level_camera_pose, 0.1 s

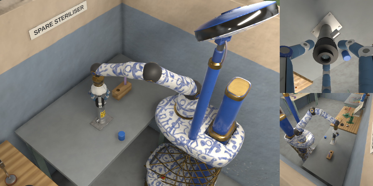R -186 1267 1101, 0 100 0, 93 0 -37, 56, tips 0 -37 147, 31 18 146, -31 18 147. Base. Camera 1462, 3 73 68, 100 -4 0
R454817525500600500593500463056t500500500i500500500m500500500 B500500500

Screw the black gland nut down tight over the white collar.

R454817525500600500597500474061t500498500i502501500m497502500
